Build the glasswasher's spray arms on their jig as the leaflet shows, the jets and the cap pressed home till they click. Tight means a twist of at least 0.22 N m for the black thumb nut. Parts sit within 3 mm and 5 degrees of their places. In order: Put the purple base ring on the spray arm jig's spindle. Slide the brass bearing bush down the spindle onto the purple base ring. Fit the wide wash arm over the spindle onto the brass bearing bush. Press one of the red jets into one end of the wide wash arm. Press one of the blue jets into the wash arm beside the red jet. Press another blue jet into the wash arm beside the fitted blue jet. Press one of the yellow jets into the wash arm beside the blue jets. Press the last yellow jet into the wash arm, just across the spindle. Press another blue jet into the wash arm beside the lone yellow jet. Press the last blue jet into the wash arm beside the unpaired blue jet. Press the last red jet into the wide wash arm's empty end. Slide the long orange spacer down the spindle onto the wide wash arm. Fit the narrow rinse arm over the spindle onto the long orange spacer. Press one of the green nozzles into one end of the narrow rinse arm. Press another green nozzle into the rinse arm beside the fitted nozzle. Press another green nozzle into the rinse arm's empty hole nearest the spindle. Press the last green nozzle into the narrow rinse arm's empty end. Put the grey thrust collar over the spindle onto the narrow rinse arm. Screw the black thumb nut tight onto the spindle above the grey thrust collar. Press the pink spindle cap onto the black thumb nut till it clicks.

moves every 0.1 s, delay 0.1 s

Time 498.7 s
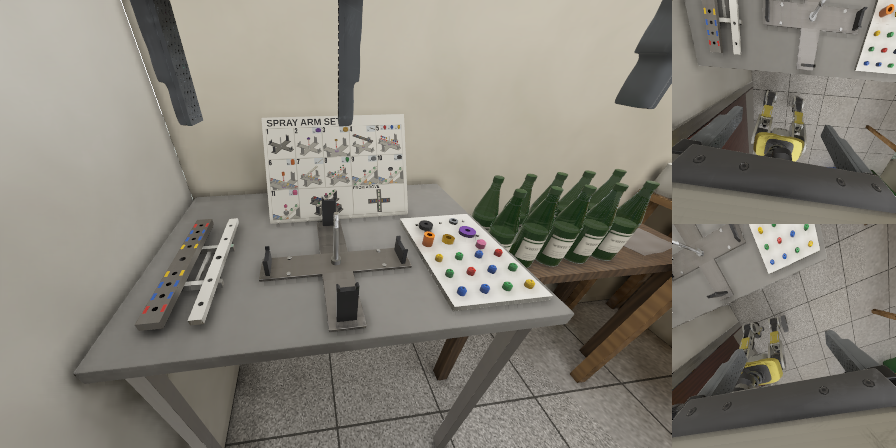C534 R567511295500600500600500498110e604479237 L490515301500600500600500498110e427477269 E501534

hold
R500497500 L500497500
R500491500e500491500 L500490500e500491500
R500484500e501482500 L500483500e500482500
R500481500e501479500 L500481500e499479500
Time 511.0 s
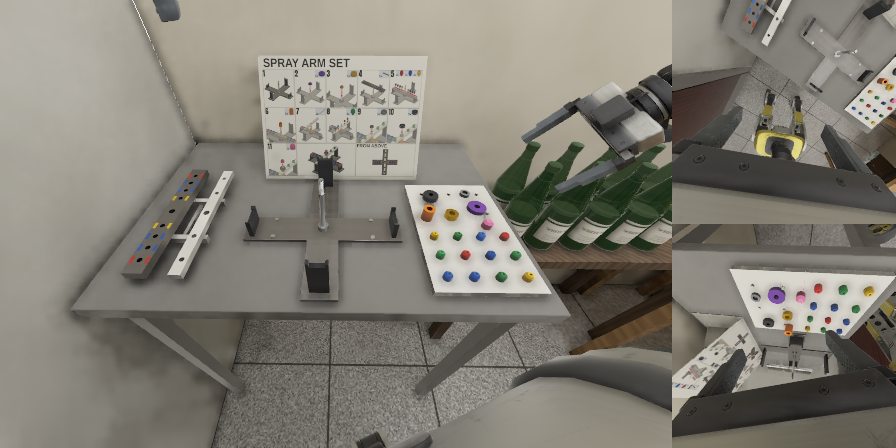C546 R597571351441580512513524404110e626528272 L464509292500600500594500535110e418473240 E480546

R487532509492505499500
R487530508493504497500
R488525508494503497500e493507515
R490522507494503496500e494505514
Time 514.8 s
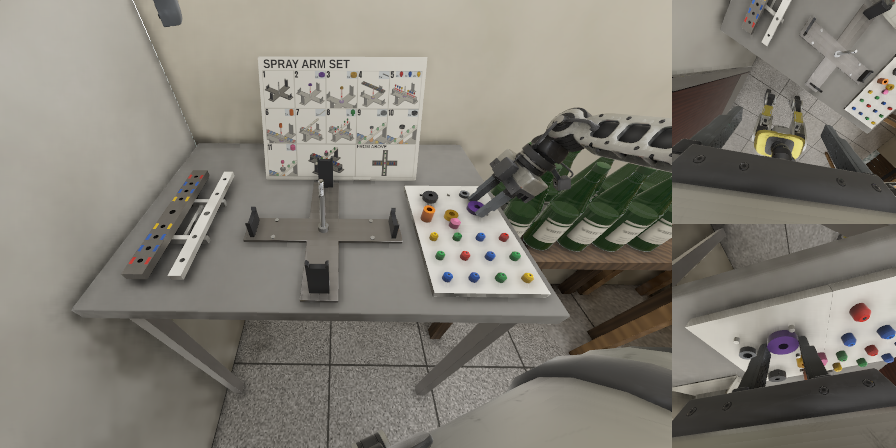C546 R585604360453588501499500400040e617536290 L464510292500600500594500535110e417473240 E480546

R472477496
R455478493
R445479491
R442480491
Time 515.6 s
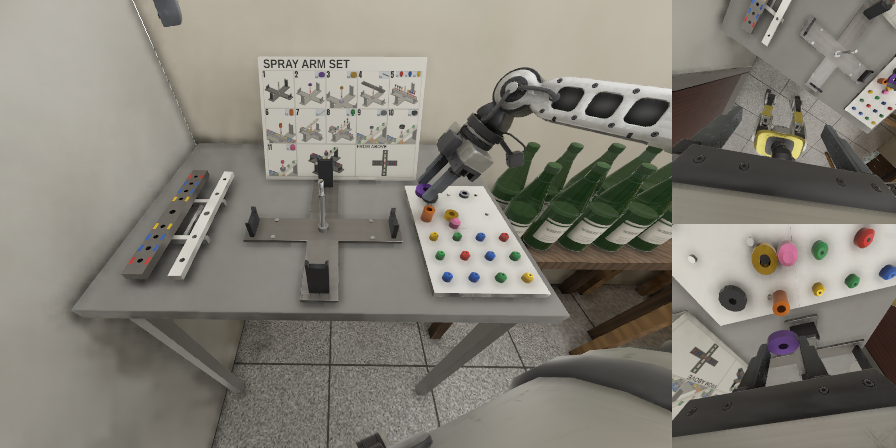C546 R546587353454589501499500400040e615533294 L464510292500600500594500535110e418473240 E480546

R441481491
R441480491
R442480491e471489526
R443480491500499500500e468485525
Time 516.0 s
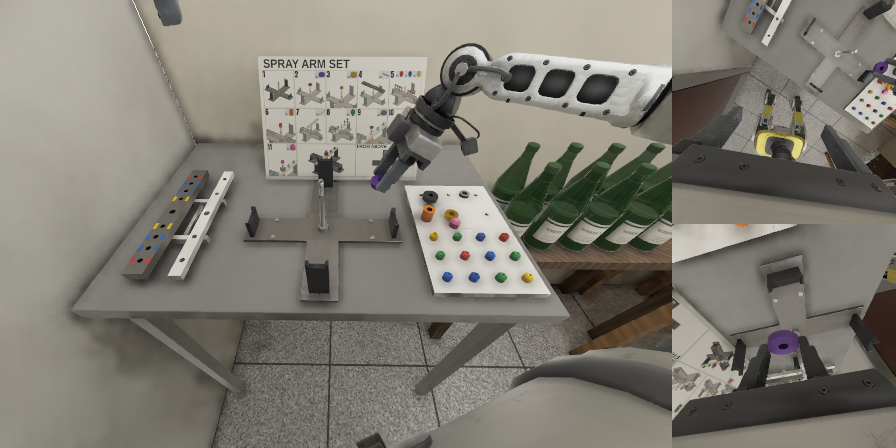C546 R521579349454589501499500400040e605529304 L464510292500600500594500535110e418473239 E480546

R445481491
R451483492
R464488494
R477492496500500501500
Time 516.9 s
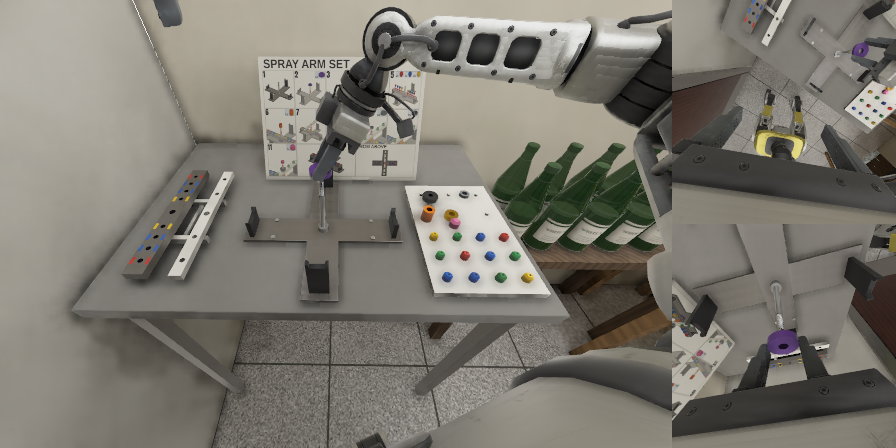C546 R494570345453588500500500400040e586523316 L464510292500600500594500535110e418473240 E480546

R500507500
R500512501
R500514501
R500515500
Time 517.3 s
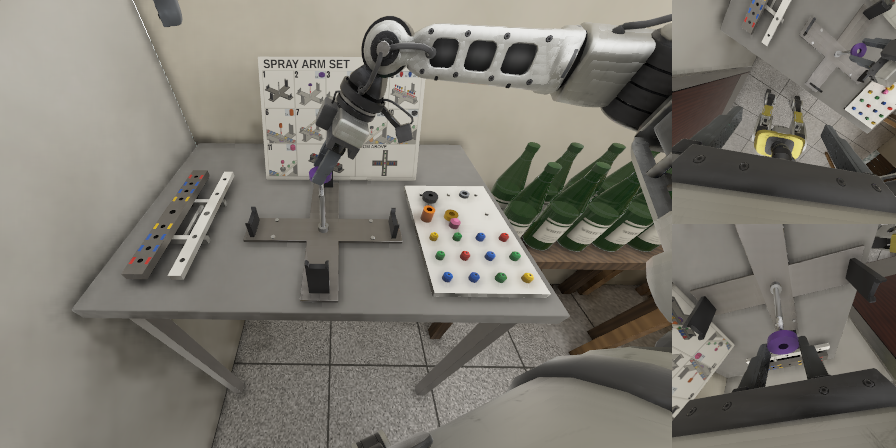C546 R494572345453588500500500400040e586524317 L464510292500600500594500535110e418473240 E480546

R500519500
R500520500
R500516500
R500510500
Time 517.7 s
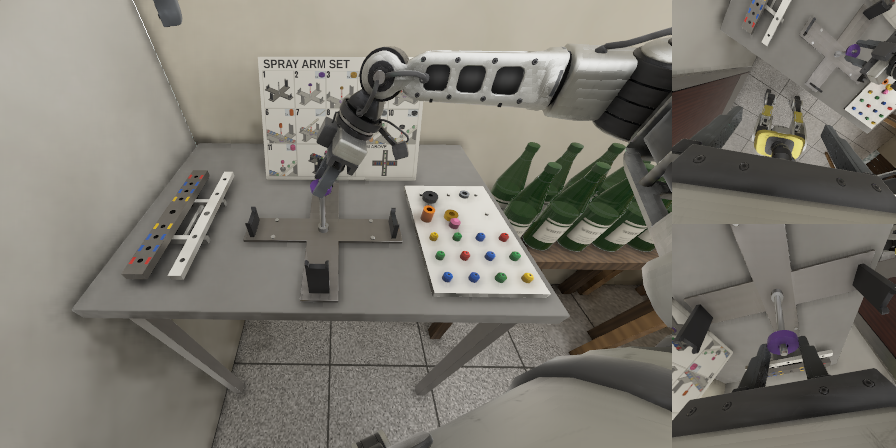C546 R494580345453589500500500400040e586527317 L464510292500600500594500535110e418473240 E480546

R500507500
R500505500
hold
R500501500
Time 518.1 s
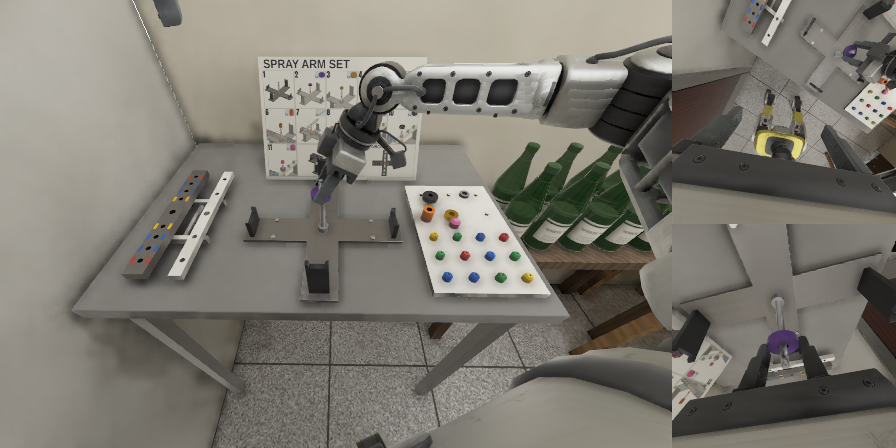C546 R494584345453588500500500400040e586528317 L464510292500600500594500535110e418473240 E480546

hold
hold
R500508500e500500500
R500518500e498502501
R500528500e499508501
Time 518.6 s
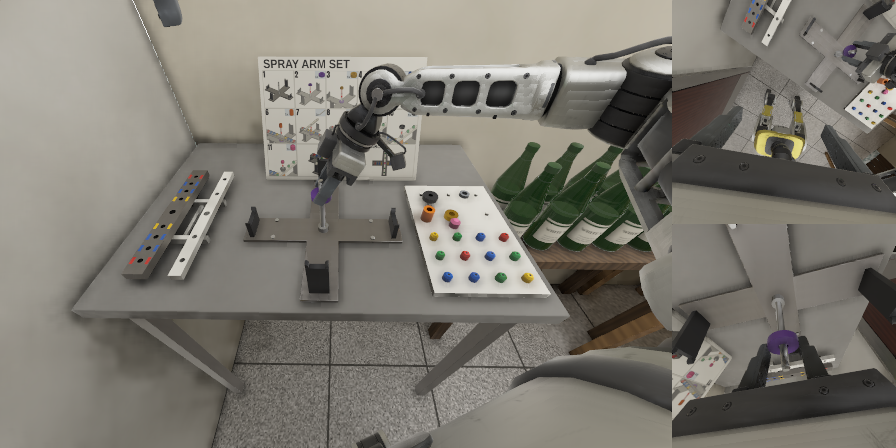C546 R494585345453588500500500400040e586529317 L464510292500600500594500535110e418473240 E480546

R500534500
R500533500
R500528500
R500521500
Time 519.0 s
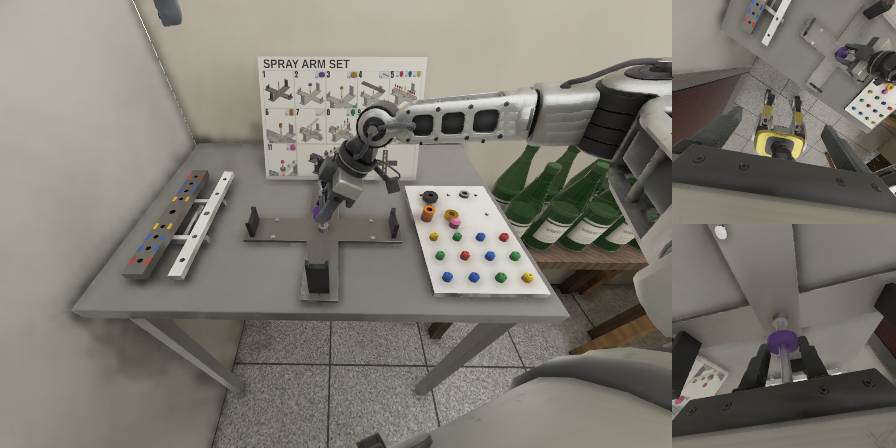C546 R494600345453588500500500400040e584534318 L464510292500600500594500535110e418473239 E480546

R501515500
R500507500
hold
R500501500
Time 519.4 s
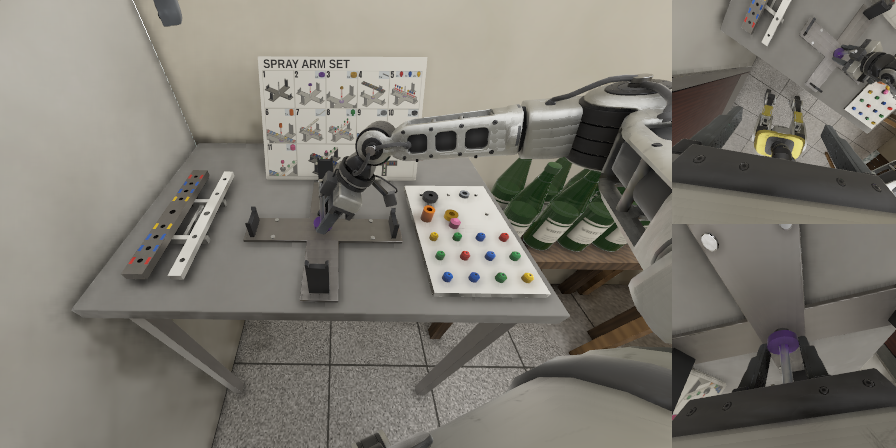C546 R494605345453588500500500400040e584536318 L464510292500600500594500535110e418473240 E480546

hold
R500501500500500500514 L499501501500501500460
L496506504500507500460
R501499500 L492513507500515500460
R505491500 L487522512500524500478
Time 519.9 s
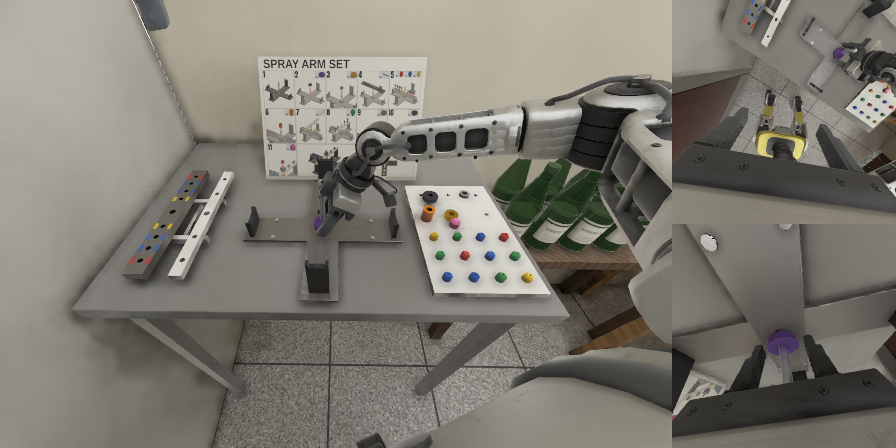C546 R494605345453588500500500400054e584536318 L463512293500600500596500528070e415475241 E480546

R510481500500501500500 L482528517500532500500
R521474502500504500500 L479533519500538500500e481523515
R531473503500510500500 L479534520500540500500e482524514
R539482505500522500500 L479535520500540500500e483526514
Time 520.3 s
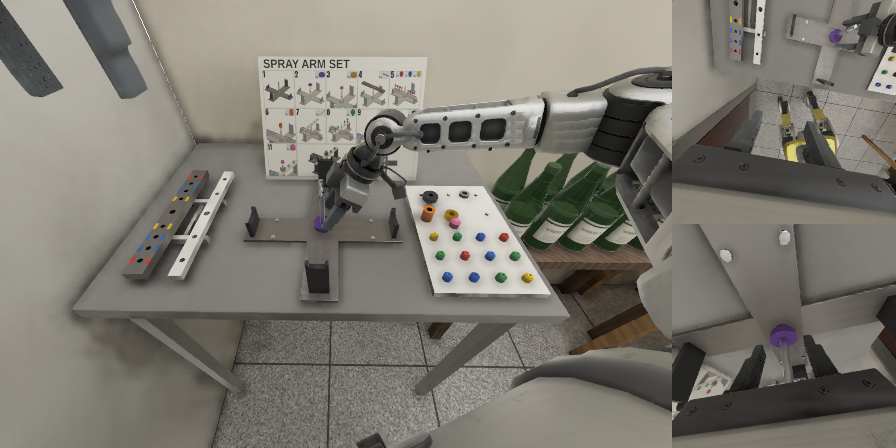C546 R499598345453589501498500400054e589533316 L456522299500600500599500487058e410482246 E480546

R544493506500533500500 L479535520500540500500e484527513
R548499508500538500500 L478535520501541500500e486526511
R551499508500539500500 L478535520501541500500e487526510
R554499508499539500500 L478535520500541500500e489526510
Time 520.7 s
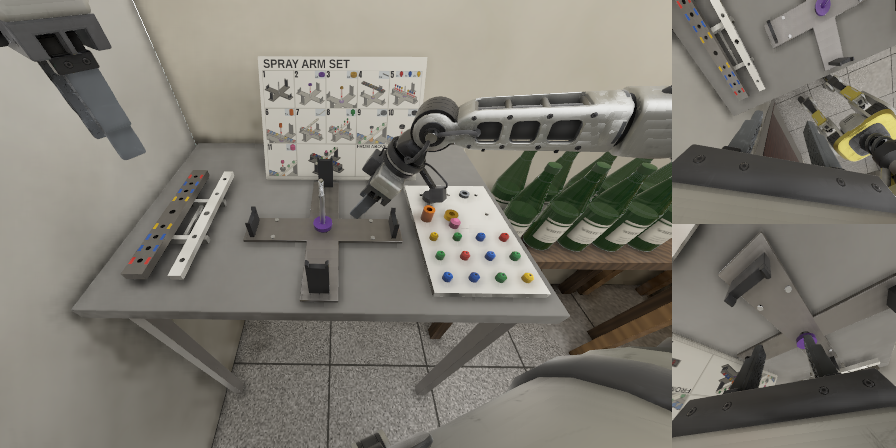C546 R518593348458588521456501410054e604531305 L447538308501600500574499433058e403493252 E480546

R554500507499539500500 L479534520500541500500e492524510
R555500507500539500500 L479535520501540500500
R555500506500540500500 L478535520501540500500
R555500506500540500500 L478535520500541500500
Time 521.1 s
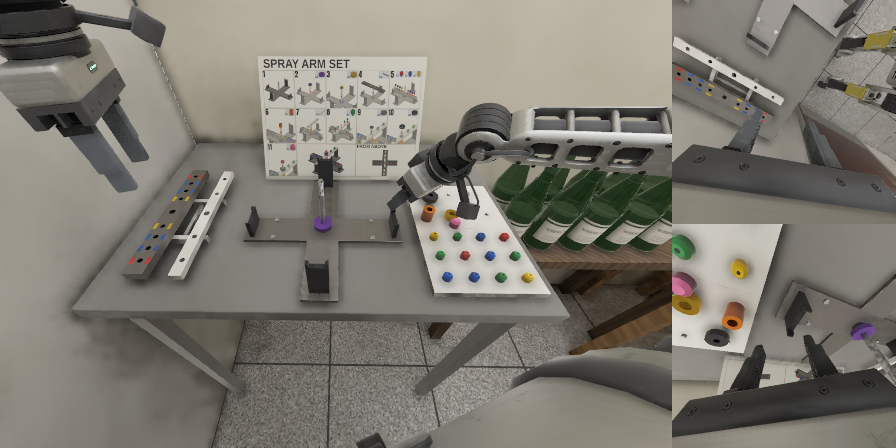C546 R544593352479588542411500455054e617532290 L436555318501600500516500401058e398507257 E480546

R553500505500538500500 L478535520500541501500e499520509
R547502504500535500500 L479535520501541501500
R538506503500529500500 L478534520501541500500
R523513501500517499500 L478535521501541500500
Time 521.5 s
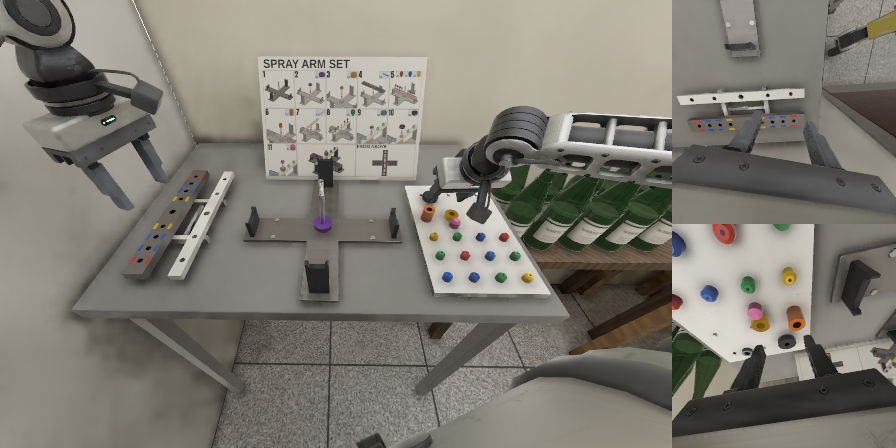C546 R565593354503588547400500508054e620534285 L427570326500600499457500410058e397517261 E480546

R510517501 L478535521501541500500
R503513500499501500500 L479535520500541500500e508519512
L479534520500540500500e510518511
L480533519501539500500e511521513
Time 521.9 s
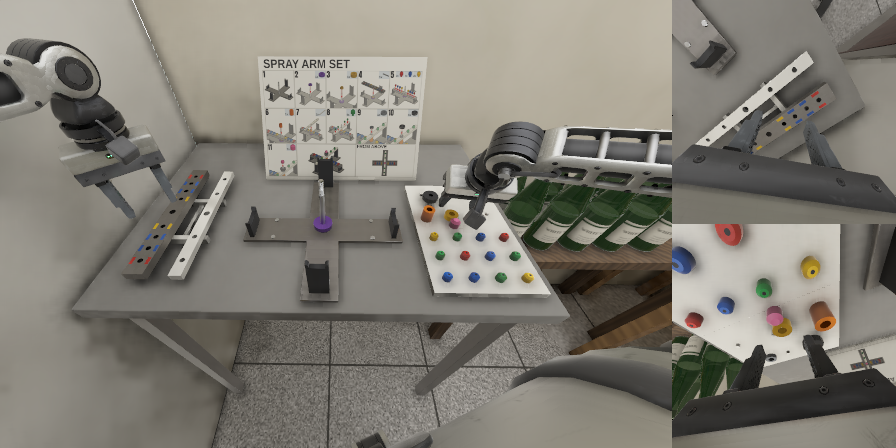C546 R570599354509588546402500518054e620534285 L418583334500600499417500444058e399524265 E480546

L481530517501536500500e512519512
L485523514501528500500e511515509
Re500500501 L491514509501518501500e508514507
L496506504500508501500e504509502
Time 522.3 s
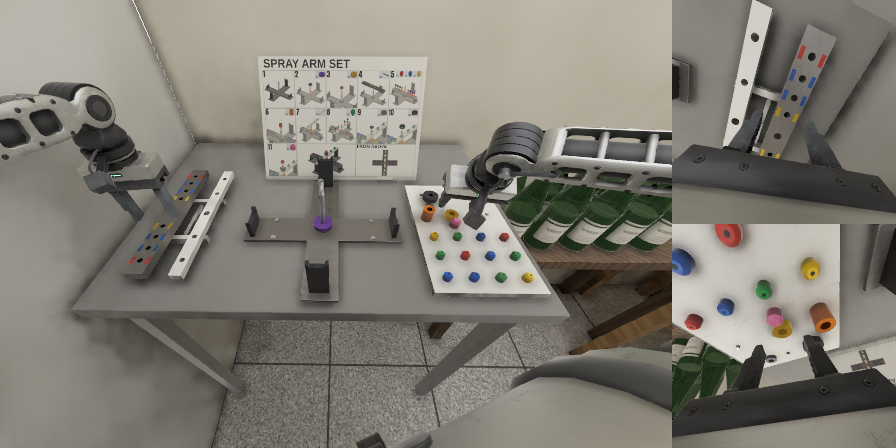C546 R570599354509589546402500518054e620534285 L410596341501600500400501491058e405532270 E480546

L499502501500502500500
hold
hold
R500507500501500500488
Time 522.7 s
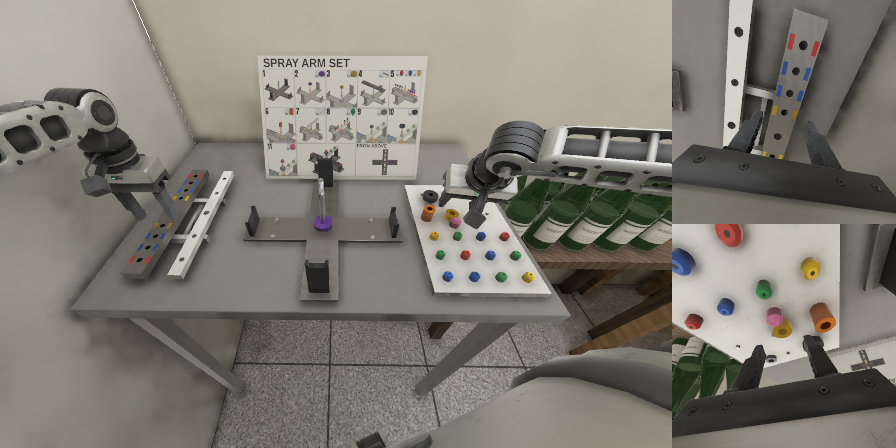C546 R570598354509589546402500518054e620534285 L409597342500600500400500499058e406534271 E480546

R499515501
R499518501
R500516500
R500510499
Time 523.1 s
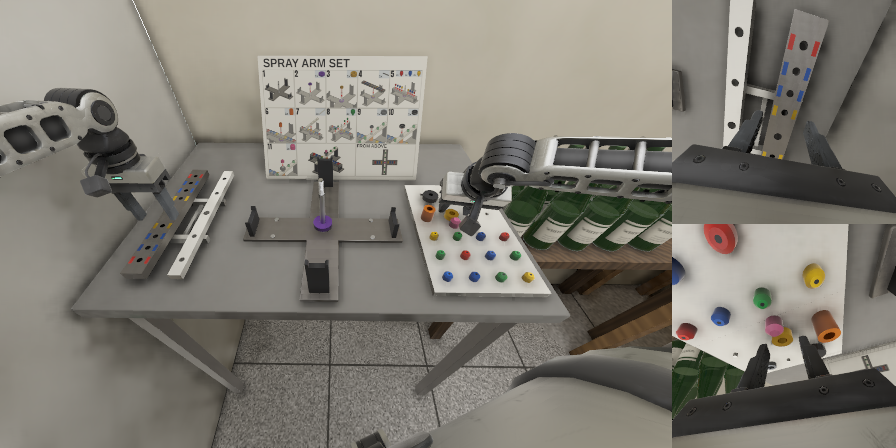C546 R570603354509588546402500518042e620535286 L409597342500600500400500499058e406534271 E480546

hold
R500500500
hold
R500500500500500500460
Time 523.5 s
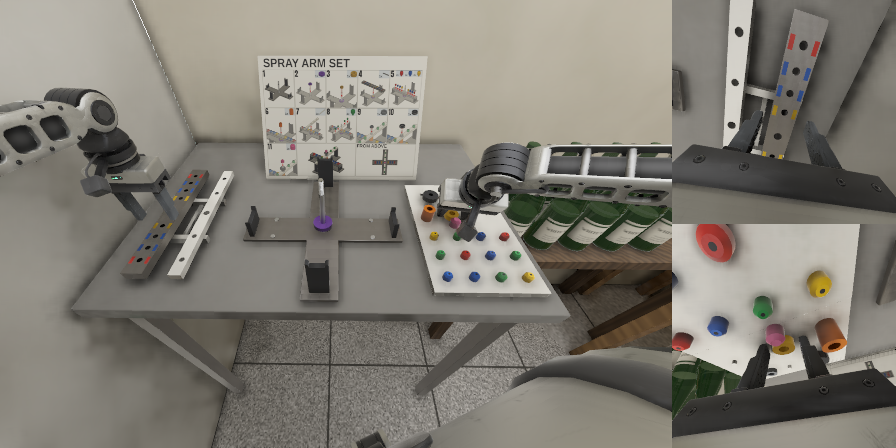C546 R570606354509588546402500518042e619535287 L409597342500600500400500499058e406534271 E480546

R500500500500500500460
R500500500500500500471
hold
R500498500
R499489500
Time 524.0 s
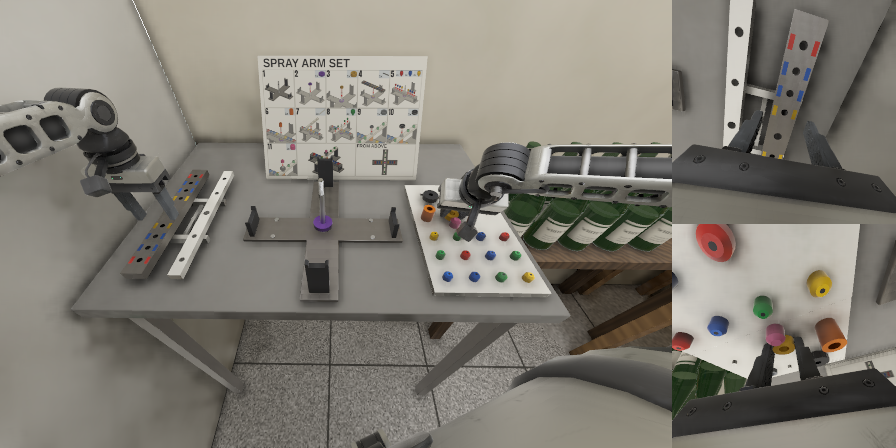C546 R570606354509588546402500518029e619535287 L409597342500600500400500499058e406534271 E480546

R497479500500498500500
R485473499500490500500
R471472499500480499500
R455474498500470499500e494494511
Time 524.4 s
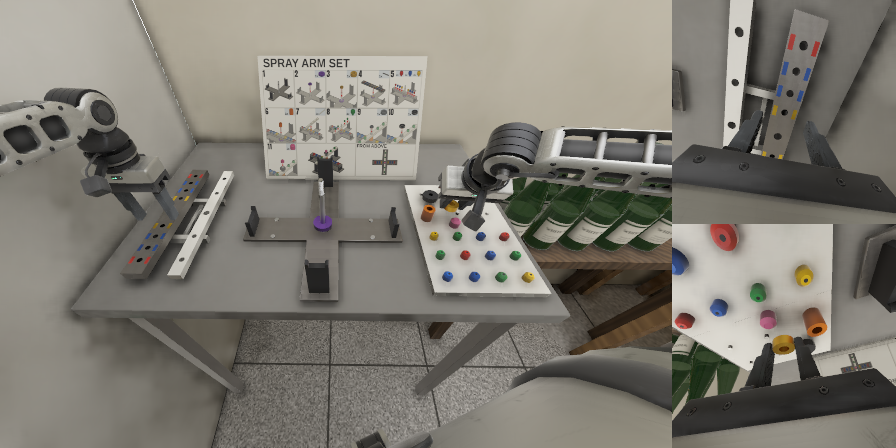C546 R565597354504588547400500508029e620534286 L409597342500600500400500499058e406534271 E480546

R444477496500464500500e490492516
R439478495500461501500e487491520 Le499499500
R439478494500460501500e484490522 L500500500
R440478494500460500500
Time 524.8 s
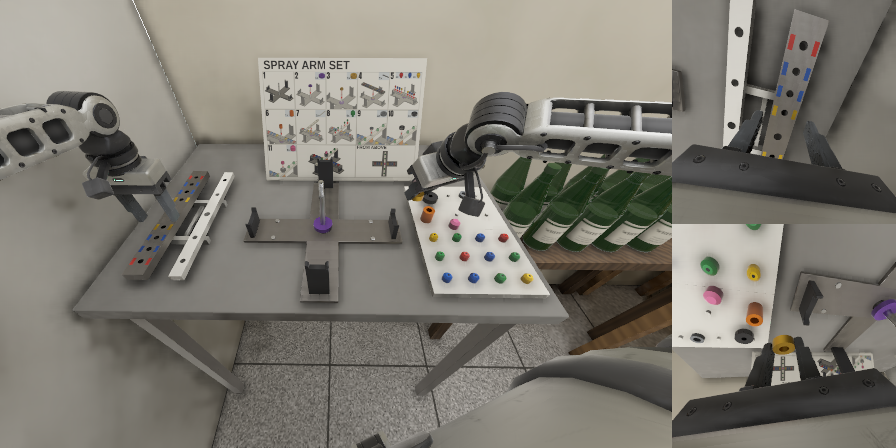C546 R542587352480588542410500456029e616532292 L409598342500600500400500499058e406534271 E480546

R440478493500460500500
R441478492500460500500
R442479492500460500500
R445479492500461501500
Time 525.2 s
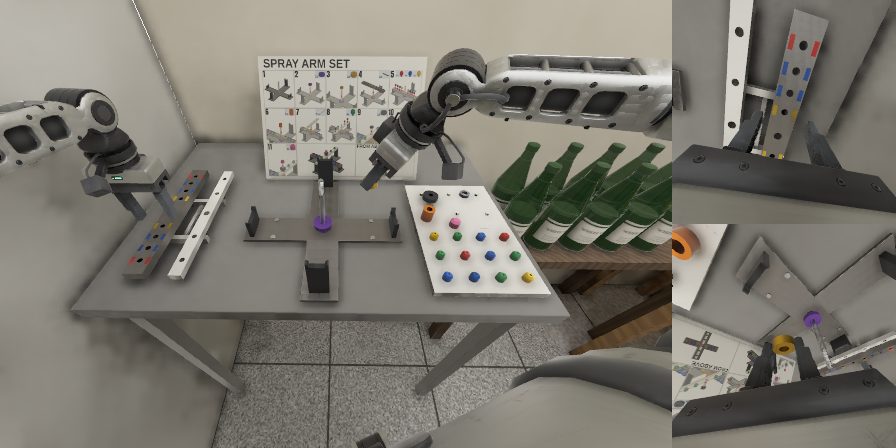C546 R513576348458589520457501410029e602526307 L409597342500600500400500499058e406534271 E480546

R450481492500464501500
R462485494500473501500e468493519
R474490496501482500500
R488494498501491500500
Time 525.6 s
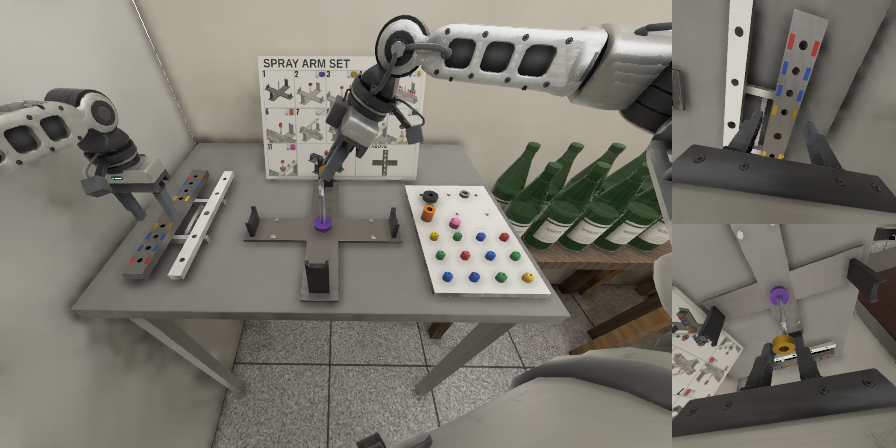C546 R496570345453588501497500400029e588523316 L409597342500600500400500499058e406534271 E480546

R497498499
hold
hold
R500500500500500500500
hold
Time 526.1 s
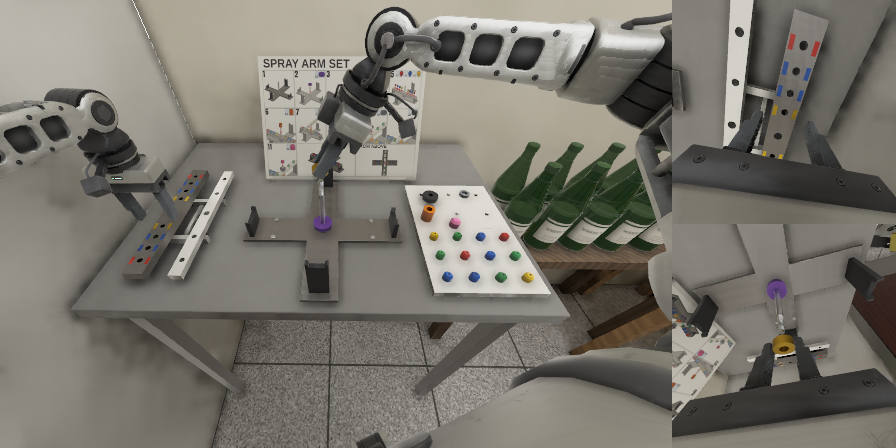C546 R495569345453588501500500400029e587523316 L409597342500600500400500499058e406534271 E480546

R500503500
R501509500499500500500
R501513500
R500514501
R500516500
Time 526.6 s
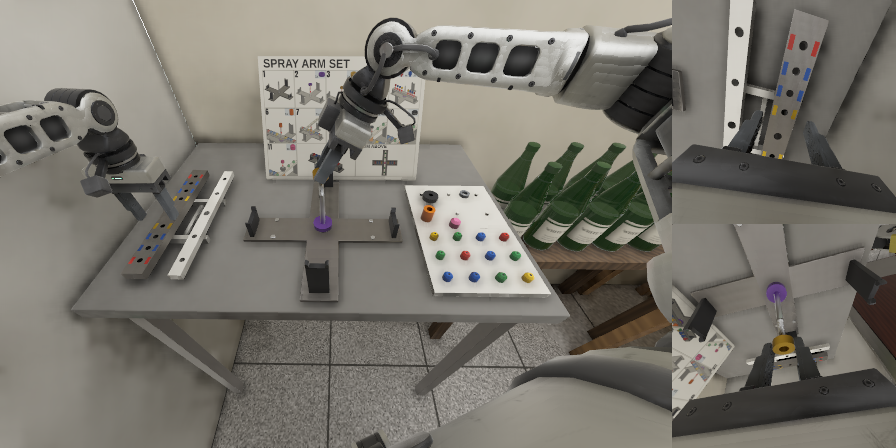C546 R495573345453588500500499400029e587524316 L409597342500600500400500499058e406534271 E480546

R500520500
R500519500
R500514500
R500509500
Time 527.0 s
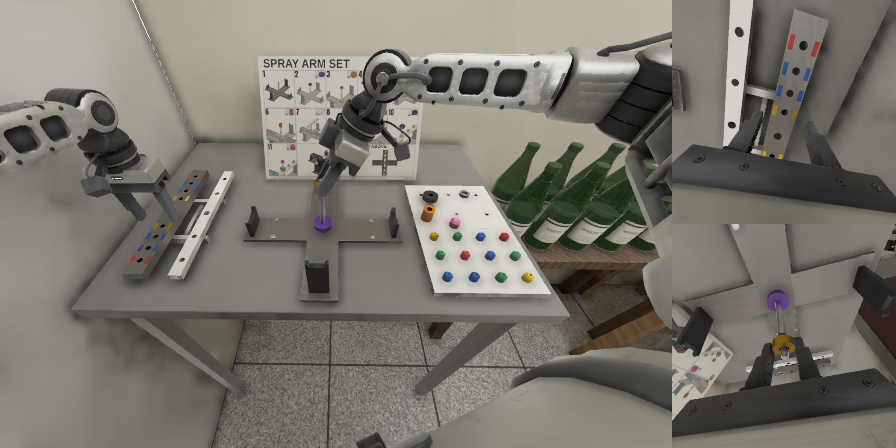C546 R495580345453588500500499400029e587528317 L409597342500600500400500499058e406534271 E480546

R500506500
R500504500
hold
hold
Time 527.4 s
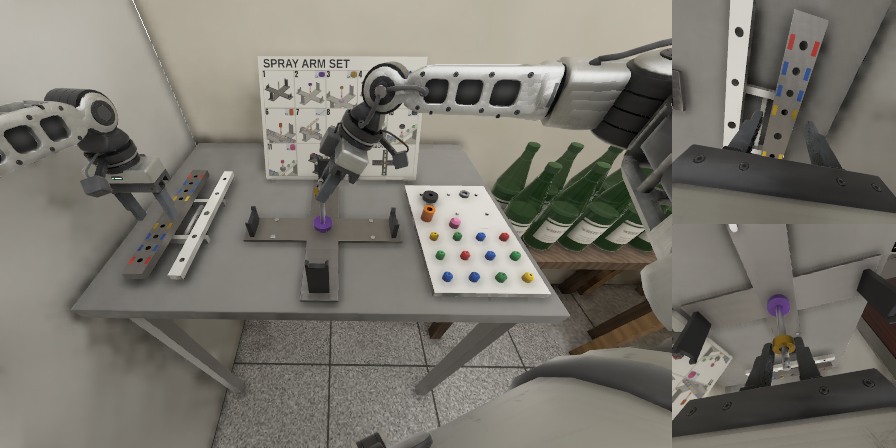C546 R495583345453588500500500400029e587529317 L409597342500600500400500499058e406534271 E480546

hold
R500507500
R500516500
R500525500
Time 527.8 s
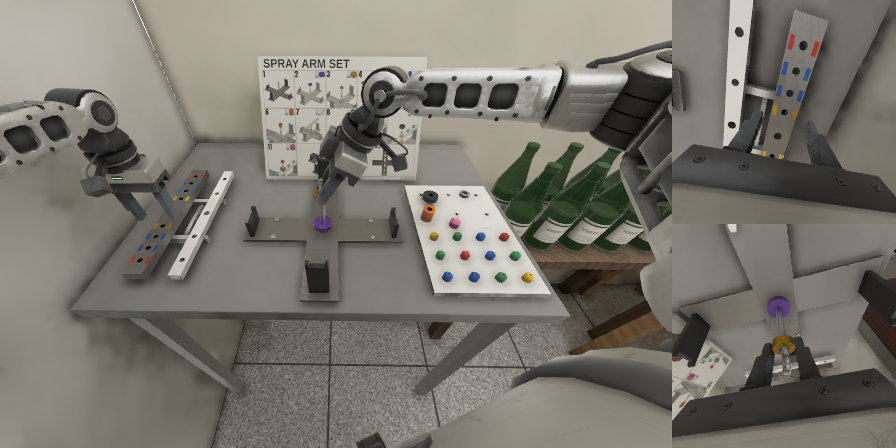C546 R495586345453588500500500400029e587529317 L409597342500600500400500499058e406534271 E480546

R501530500
R501529500e498510501
R500524500e498505501
R500518500e497506501
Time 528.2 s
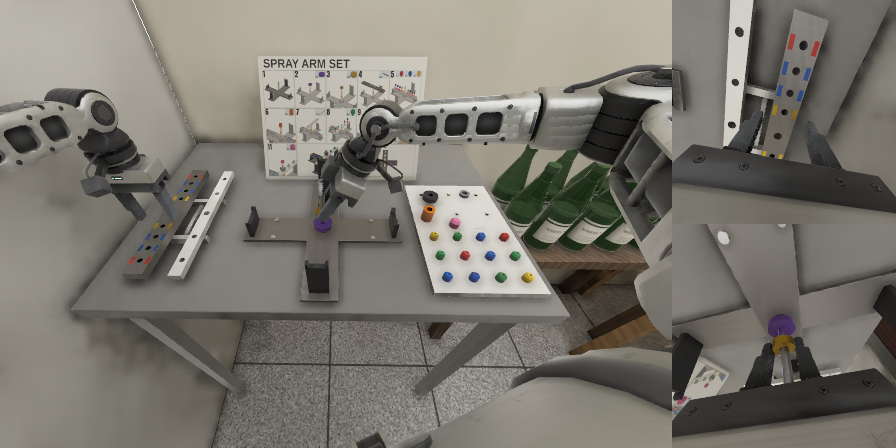C546 R495599345453588500500499400029e586534318 L409597342500600500400500499058e406534271 E480546

R500513500e500506500
R500507500e500502500
hold
hold
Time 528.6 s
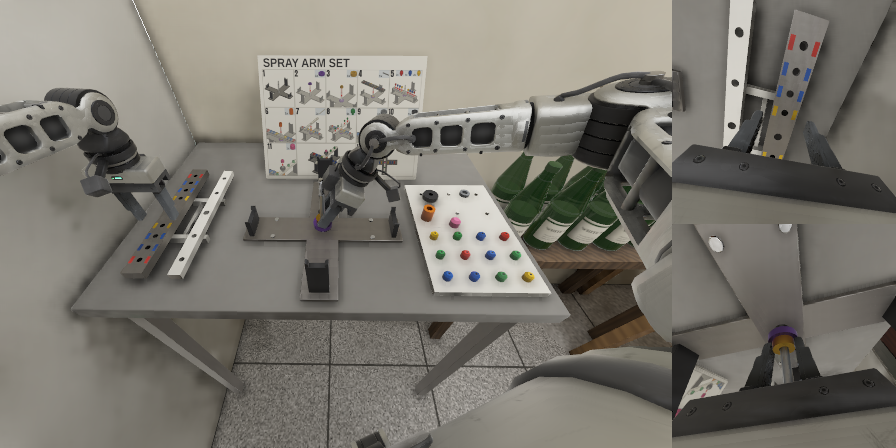C546 R495602345453588500500500400029e585536318 L409597342500600500400500499058e406534271 E480546

hold
R500501500500500500513e499500500 L499504500500501500500e499508499
Re500501500 L499505500
hold
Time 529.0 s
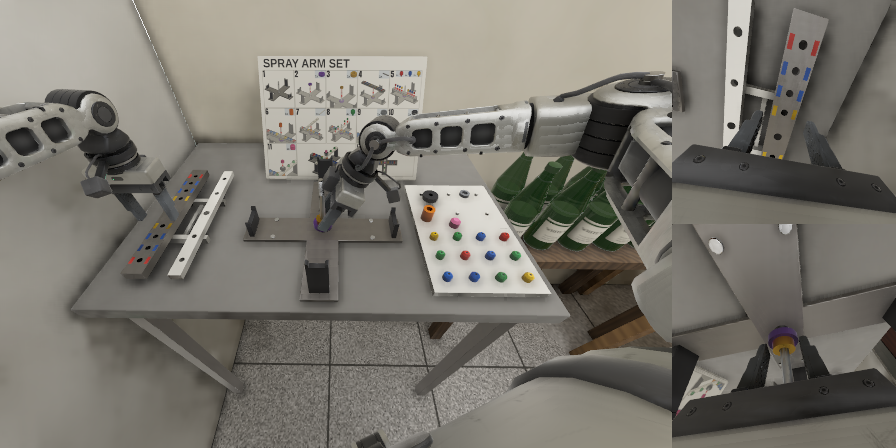C546 R495602345453588500500500400042e585535318 L409598342500600500400500499058e405535271 E480546

hold
hold
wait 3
L502507501501500500500
L501510501
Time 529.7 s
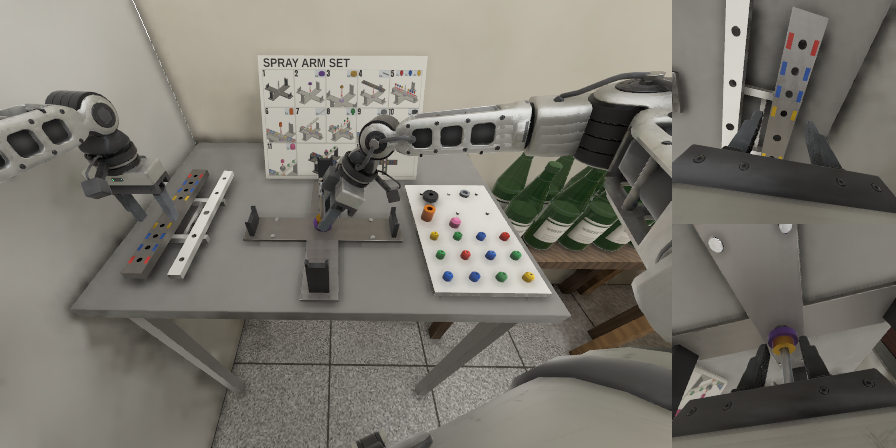C546 R495602345453588500500500400042e585535318 L409598342500600500400500499058e405536271 E480546

hold
hold
L500500500
hold
hold
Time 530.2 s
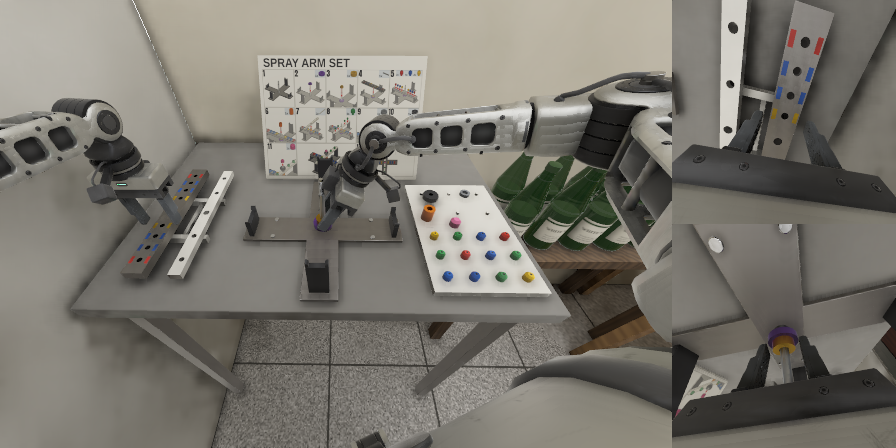C546 R495602345453588500500500400042e585535318 L409601343500600501400500499058e405537271 E480546

L500501500500500501500
L500502500
L501502500
hold
hold
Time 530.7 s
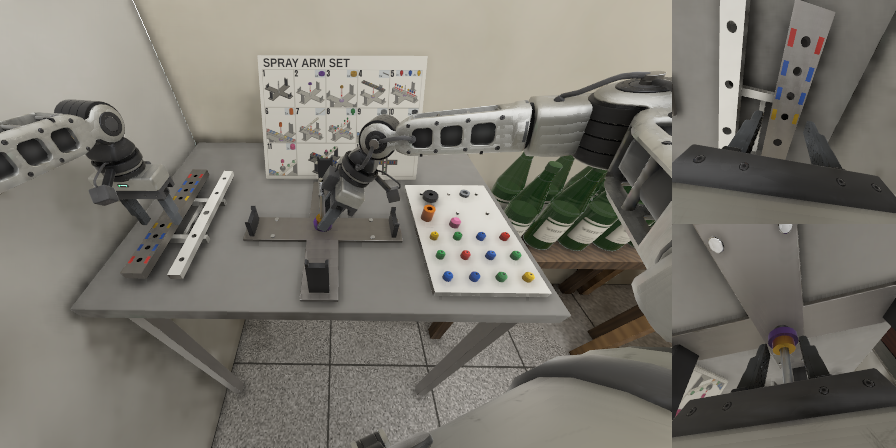C546 R495602345453588500500500400042e585535318 L409601343499600501400499499058e406537271 E480546

hold
L500501500
L499502499
hold
L500501500
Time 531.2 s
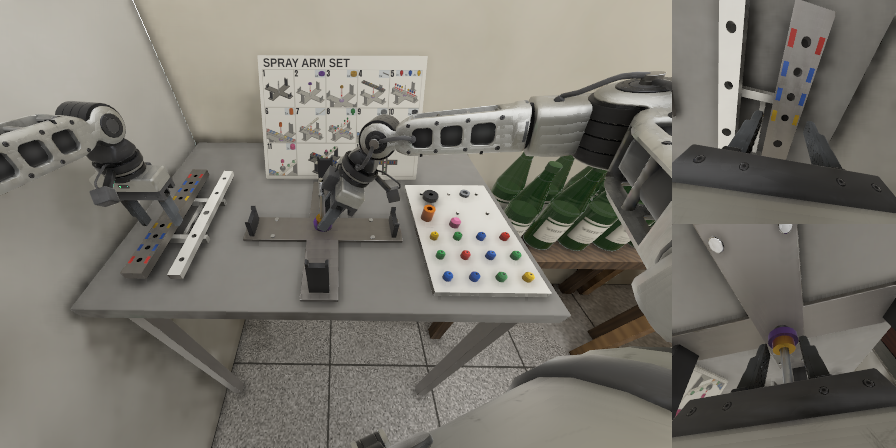C546 R495602345453588500500500400042e585535318 L409602342499600501400499499058e405538270 E480546

hold
L500500500
hold
L500501500
L500502500
hold
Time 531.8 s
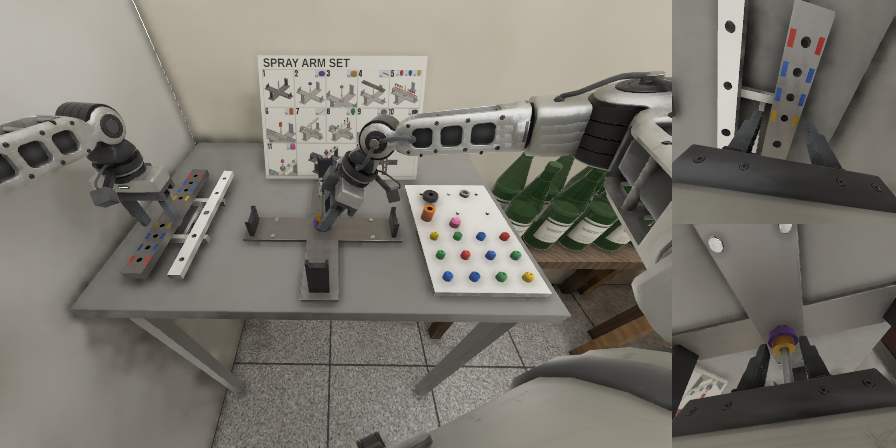C546 R495602345453588500500500400042e585535318 L409602342499600501400499499058e406538271 E480546

hold
hold
L500501500
L499501500
L499501500
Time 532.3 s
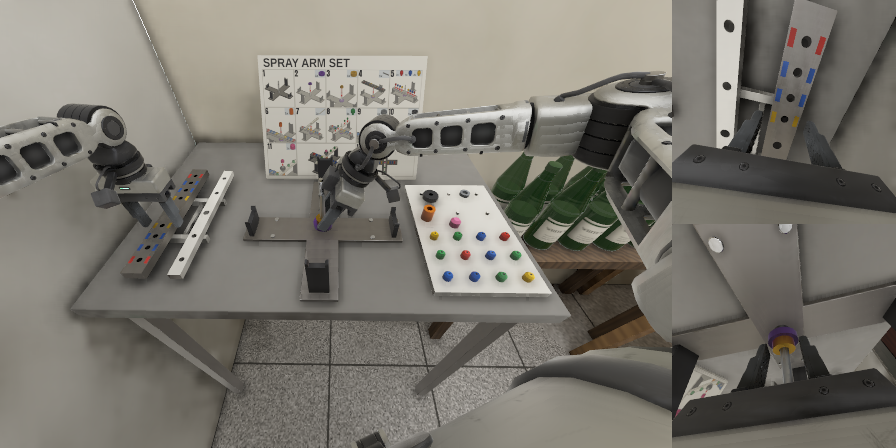C546 R495602345453588500500500400042e585535318 L409603342499600501400499499058e406538270 E480546

hold
hold
L500503500
hold
hold
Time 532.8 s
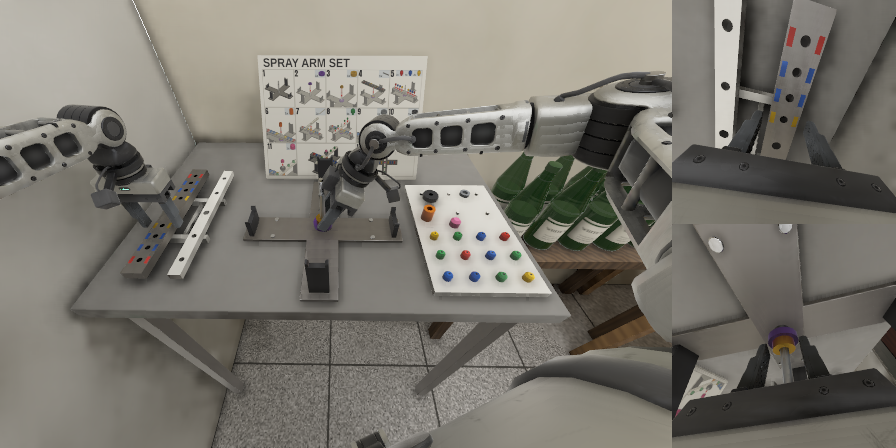C546 R495602345453588500500500400042e585535318 L409603342499600501400499499058e406538271 E480546

hold
L502501501500498499500
R501498500 L503503501500497499500
R505490500 L503505500
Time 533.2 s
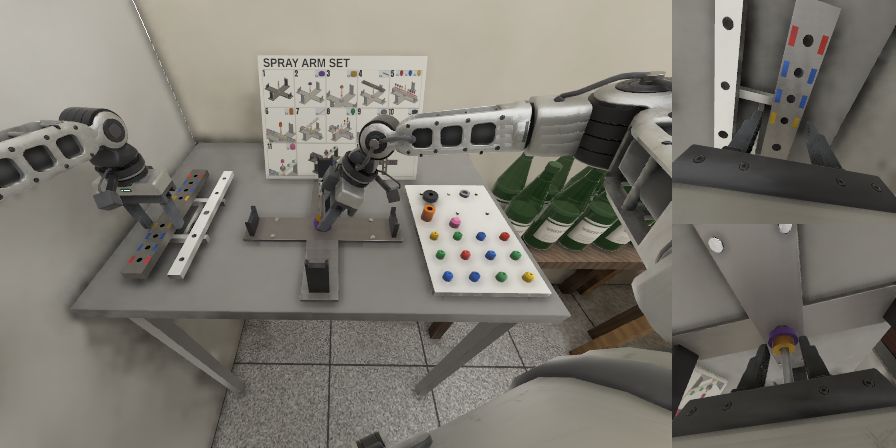C546 R495602345453588500500500400042e585535318 L409604343500600501400500498058e406539271 E480546

R512480500 L502506500500499500500
R526470497500500499500
R541468493500500496500
R554482487500500491500 L500500500
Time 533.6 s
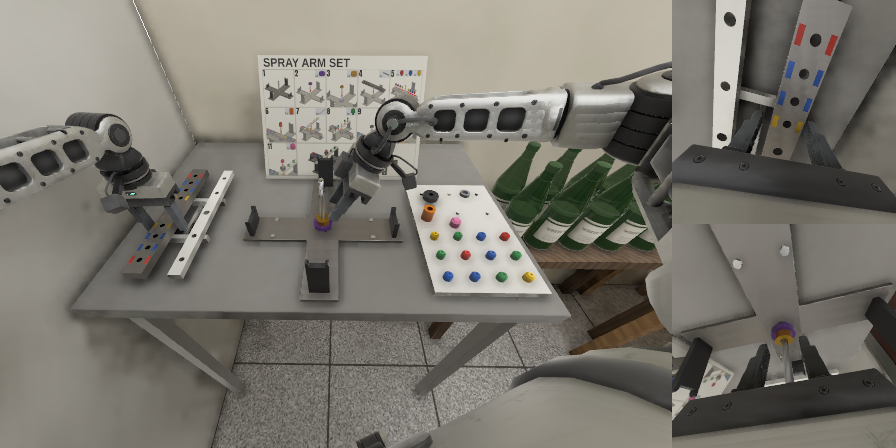C546 R506590344455589500500500400042e595531312 L410606343500600501400500496058e406540271 E480546

R562500481500500487500
R566510478499500485500
R567512478499500484500e531499469
R567512478500499484500
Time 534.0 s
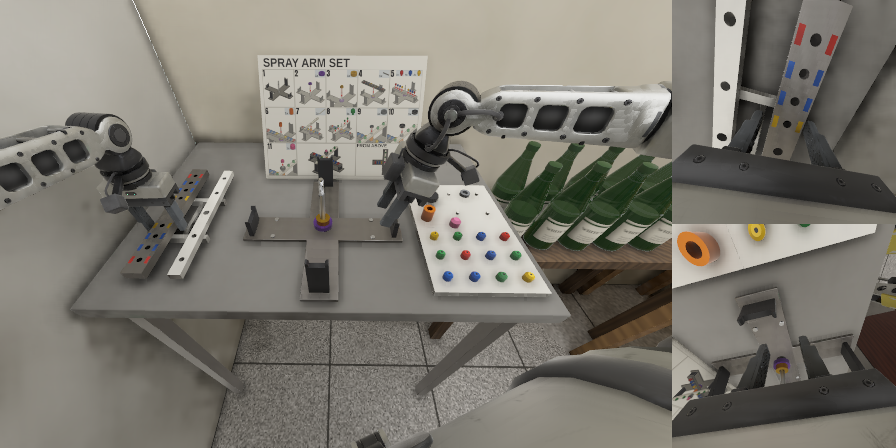C546 R533593336473596500499500400042e610530300 L410606343500600501400500496058e406540271 E480546

R567512478500499485500
R566512479499500485500
R562512480499500486500
R545517485500500489500
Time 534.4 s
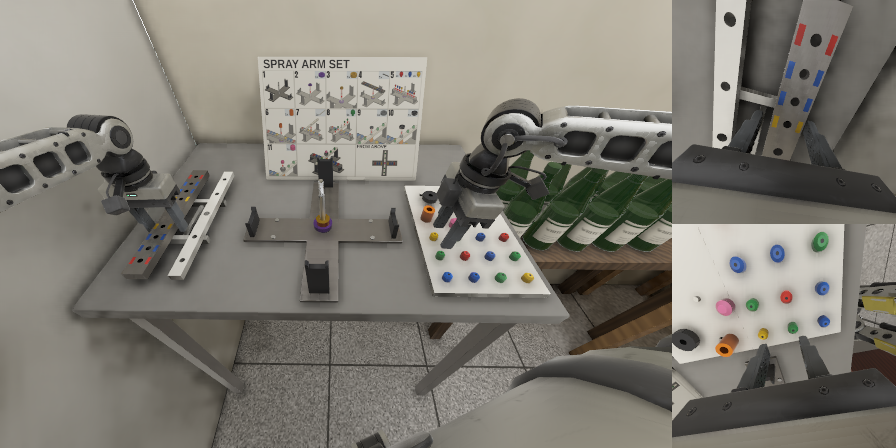C546 R558597328491600500500500400042e619533288 L410607343500600501400500496058e406540271 E480546

R527522491500500493500
R512522496
R504518499
R500511500
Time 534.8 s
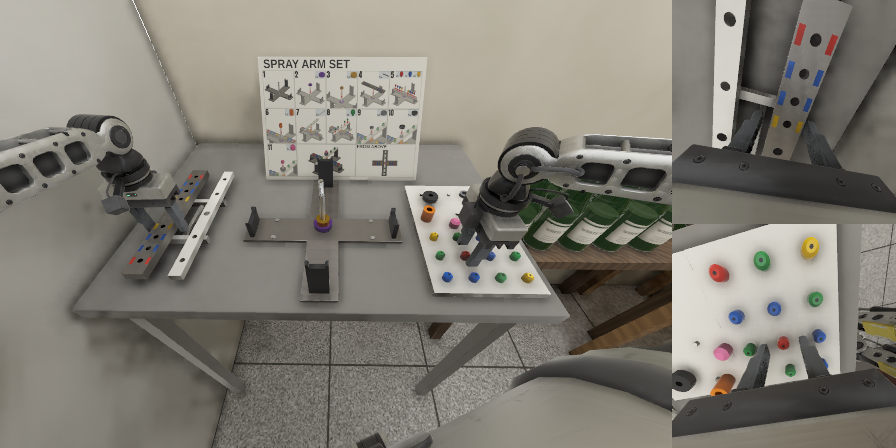C546 R568605324500600500500500400042e623534280 L410607343500600501400500496058e406540271 E480546

hold
hold
hold
L499500501
L498501502500500501500
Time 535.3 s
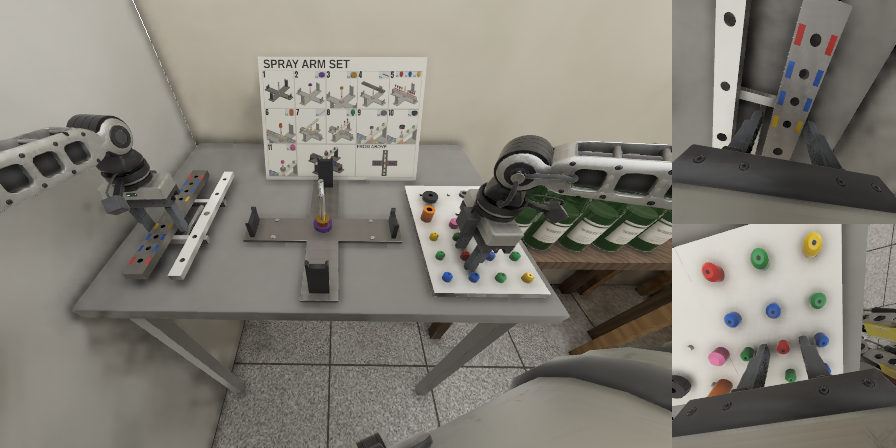C546 R568607325500600500500500400042e623535281 L410606343500600501400500496058e407540271 E480546

hold
hold
hold
L500500500500500500460
L500499500500500500460
